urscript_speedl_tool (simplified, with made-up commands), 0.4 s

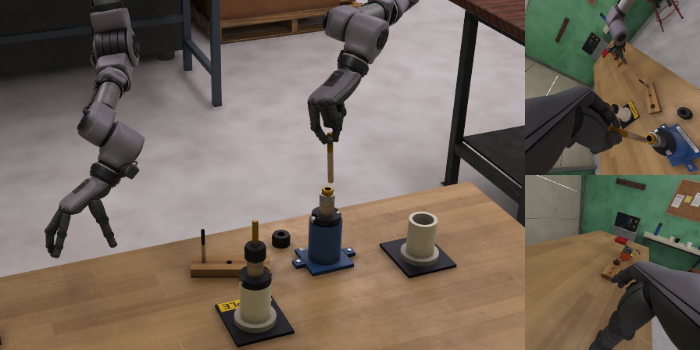R -355 987 1465, 7 93 -37, -89 -10 -44, 96, tips 15 -12 123, 26 105 124, 5 106 125, -16 106 122, -40 102 103. L 142 807 1603, 12 96 -25, 88 2 48, 4, tips 15 -36 124, 21 -57 126, 5 -54 125, -12 -43 55, -28 -40 51. Camera 1112, 0 49 87, 100 0 0

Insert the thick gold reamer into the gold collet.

right: speedl(in_tool([0.000, 0.000, 0.000, 0.00, 0.00, 0.00]), a=5)
right: rq_move(0)
right: set_thumb([0.000, 0.000, 0.000])
right: set_index([0.000, 0.000, 0.000])
right: set_middle([0.000, 0.000, 0.000])
right: set_ring([0.000, 0.000, 0.000])
right: set_little([0.000, 0.000, 0.000])
left: speedl(in_tool([0.004, 0.000, 0.024, 0.05, 0.08, -0.02]), a=5)
left: rq_move(255)
left: set_thumb([0.000, 0.000, 0.000])
left: set_index([0.000, 0.000, 0.000])
left: set_middle([0.000, 0.000, 0.000])
left: set_ring([0.000, 0.000, 0.000])
left: set_little([0.000, 0.000, 0.000])
